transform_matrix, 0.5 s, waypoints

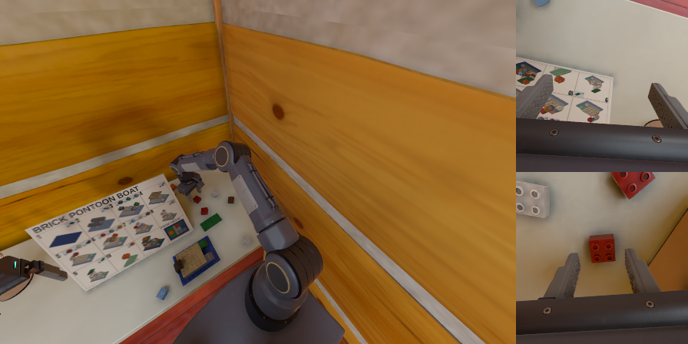R 632 -166 790, 0 0 -100, -36 93 0, 51. L 441 299 1031, 0 0 -100, 0 100 0, 110. Base. Camera 32 -54 1525, 50 -46 -73, -68 -74 0
right matrix: -0.935 -0.356 0.001 0.632 -0.356 0.935 0.002 -0.166 -0.002 0.002 -1.000 0.790; gripper: 0.051
left matrix: -1.000 0.000 -0.002 0.441 0.000 1.000 0.001 0.299 0.002 0.001 -1.000 1.031; gripper: 0.110
base: 0.000 0.000 0.000

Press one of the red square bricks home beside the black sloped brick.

right matrix: -0.934 -0.356 0.001 0.632 -0.356 0.934 0.002 -0.165 -0.001 0.002 -1.000 0.773
left matrix: -1.000 0.000 -0.001 0.441 0.000 1.000 0.000 0.299 0.001 0.000 -1.000 1.031
